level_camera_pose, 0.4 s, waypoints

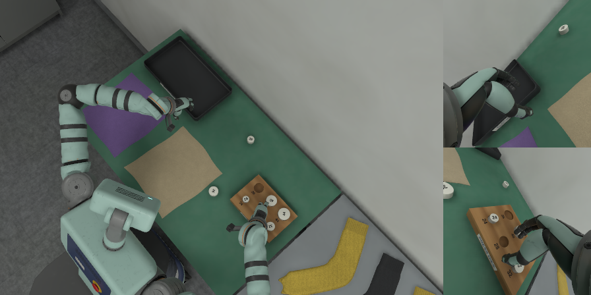R 141 1475 243, 0 100 0, 44 0 90, 49, tips 12 9 104, 18 70 105, 3 70 105. L -129 1454 628, 0 100 0, -75 0 -66, 50, tips 13 -8 105, 18 -70 105, 3 -71 105. Base. Camera 1555, 1 95 32, 100 -1 0
R535869311500600500544500590049t500500500i500500500m500500500 L468864407500600500425500434050t500500500i500500500m500500500 B500500500

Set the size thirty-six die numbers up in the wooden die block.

R504869331500600500496500600050t500499500i500501499m500501500 L468864407500600500425500434051i500501500
